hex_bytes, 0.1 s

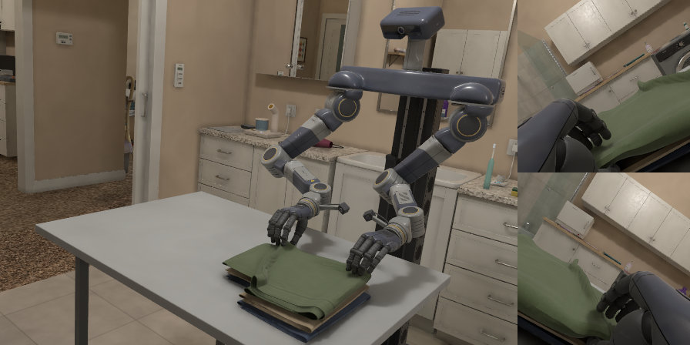R 117 468 1208, -29 78 -55, -50 -61 -61, 31, tips 15 24 124, 21 70 125, 4 70 125, -12 70 121, -28 73 110. L 278 468 1077, -48 78 -39, 50 61 61, 32, tips 15 -23 124, 21 -70 126, 4 -70 125, -12 -70 122, -28 -72 109. Base. Camera 1326, 2 22 97, 100 -9 0

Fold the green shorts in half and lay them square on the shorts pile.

800800800800800800AC28008008008008008008008008008008008008008008007FD7FB7F8800800800AB8800800800800800800800800800800800800800800800800800800
